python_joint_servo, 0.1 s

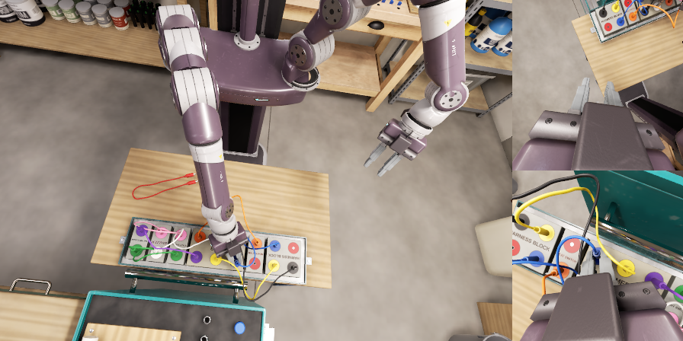R joints -20 71 -6 78 -138 -8 128, 627 44 66, 44 26 -86, 53 -85 1, 12. L joints 46 17 1 117 -142 -46 73, 384 386 296, 38 -25 -89, -56 -83 -1, 30. Torso joints 810. Base. Camera 706 28 873, -42 6 -90, -8 99 11
right.servo_j([-0.353, 1.248, -0.099, 1.355, -2.409, -0.147, 2.228])
right.gripper.move(0.012)
left.servo_j([0.812, 0.302, 0.014, 2.044, -2.483, -0.807, 1.266])
left.gripper.move(0.030)
torso.move(0.810)
base.move(0.000, 0.000, 0.000)

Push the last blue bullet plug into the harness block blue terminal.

right.servo_j([-0.351, 1.248, -0.097, 1.367, -2.424, -0.152, 2.237])
right.gripper.move(0.010)
left.servo_j([0.811, 0.303, 0.013, 2.043, -2.483, -0.808, 1.268])
